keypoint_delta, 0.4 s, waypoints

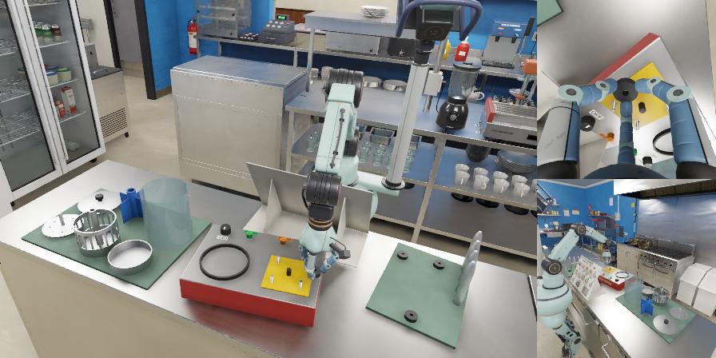R 145 709 746, 1 100 0, -99 1 -12, 27, tips 0 -22 146, 18 10 146, -18 10 146. Base. Camera 852, 2 50 86, 100 -3 0

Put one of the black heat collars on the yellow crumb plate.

R388465505485500496514500502t500512494i486491493m514490492 B500500500
